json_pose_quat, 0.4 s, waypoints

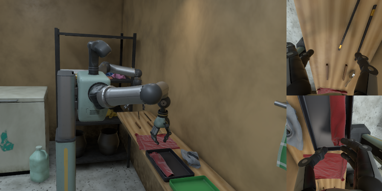R 413 -291 117, 0 0 -100, -100 -2 0, 34, tips 0 -27 145, 23 25 147, 0 25 147, -23 25 147. L 472 442 91, 0 -1 -100, 100 -3 0, 113, tips 0 67 145, 23 -101 131, 0 -64 147, -23 -102 129. Base. Camera -113 -1521 691, 30 93 -23, 95 -30 6
{"right": {"position": [0.413, -0.291, 0.117], "rotation": [0.001, 0.713, -0.701, 0.000], "gripper": 0.034, "thumb": [0.000, -0.027, 0.145], "index": [0.023, 0.025, 0.147], "middle": [0.000, 0.025, 0.147], "ring": [-0.023, 0.025, 0.147]}, "left": {"position": [0.472, 0.442, 0.091], "rotation": [0.003, 0.717, 0.697, -0.004], "gripper": 0.113, "thumb": [0.000, 0.067, 0.145], "index": [0.023, -0.101, 0.131], "middle": [0.000, -0.064, 0.147], "ring": [-0.023, -0.102, 0.129]}, "base": [0.000, 0.000, 0.000]}

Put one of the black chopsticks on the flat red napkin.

{"right": {"gripper": 0.035}, "left": {"position": [0.479, 0.451, 0.083], "rotation": [-0.003, 0.729, 0.685, -0.006], "gripper": 0.100, "thumb": [0.000, 0.060, 0.145], "index": [0.023, -0.102, 0.128], "middle": [0.000, -0.056, 0.147]}}
